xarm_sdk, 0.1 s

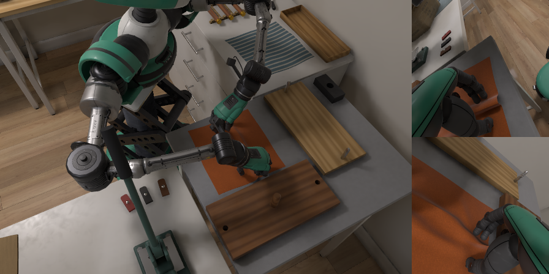R 542 -239 895, 1 1 -100, 74 67 1, 36, tips 15 15 124, 24 67 125, 6 66 124, -10 40 66, -21 39 59. L 399 -120 895, 0 -1 -100, 53 85 -1, 30, tips 15 -20 124, 23 -66 125, 6 -65 124, -10 -40 66, -21 -39 59. Base. Camera 608 -748 1784, -22 52 -82, 92 40 0
right.set_servo_cartesian([542.4, -239.4, 895.2, 179.3, 0.0, 132.3])
right.set_gripper_position(323)
right.move_thumb(15.3, 15.1, 124.4)
right.move_index(23.9, 66.6, 125.4)
right.move_middle(6.0, 66.5, 124.5)
right.move_ring(-10.1, 40.0, 66.0)
right.move_little(-21.4, 39.2, 59.4)
left.set_servo_cartesian([399.4, -119.7, 894.9, -179.7, 0.4, 147.8])
left.set_gripper_position(270)
left.move_thumb(14.6, -20.1, 124.1)
left.move_index(23.2, -65.8, 125.0)
left.move_middle(6.3, -65.4, 124.2)
left.move_ring(-9.9, -40.3, 65.6)
left.move_little(-21.4, -39.2, 59.2)
base.move(0.0, 0.0, 0.0)

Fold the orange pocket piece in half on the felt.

right.set_servo_cartesian([542.8, -239.3, 891.6, 179.4, -0.2, 132.4])
right.set_gripper_position(0)
right.move_thumb(18.2, 56.1, 111.4)
right.move_index(21.9, 49.6, 119.4)
right.move_middle(6.0, 51.5, 118.5)
right.move_ring(-10.1, 40.0, 63.3)
right.move_little(-20.6, 39.2, 56.6)
left.set_servo_cartesian([400.1, -119.4, 891.5, -179.6, 0.2, 147.9])
left.set_gripper_position(0)
left.move_thumb(18.6, -57.1, 111.1)
left.move_index(21.2, -48.8, 119.0)
left.move_middle(5.3, -51.4, 118.2)
left.move_ring(-9.9, -40.2, 63.1)
left.move_little(-20.4, -39.2, 56.2)
base.move(0.0, 0.1, 0.0)
